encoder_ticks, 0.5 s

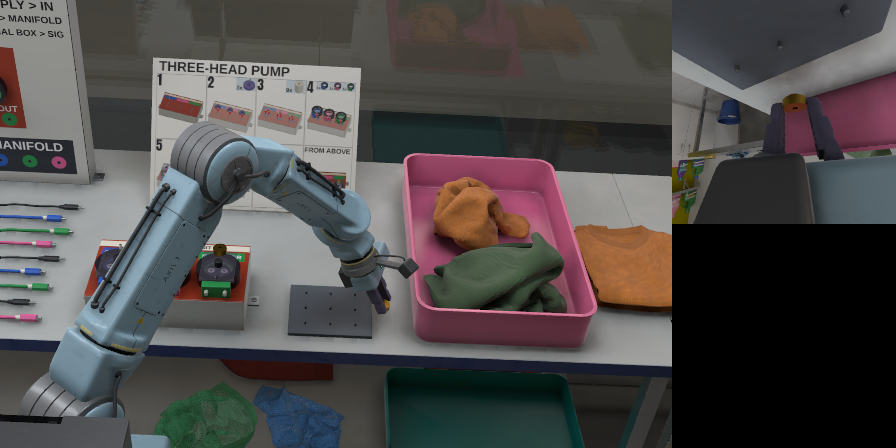R joints 37 40 -9 97 -41 39 -104, 429 -452 44, -11 -43 -90, 97 -26 0, 23. Torso joints 471. Camera -809 -322 1177, 79 -3 -61, 1 -100 5
2470,2505,1942,3157,1577,2491,870,23,471

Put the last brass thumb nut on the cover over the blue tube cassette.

2297,2309,1946,3279,1536,2661,931,0,471
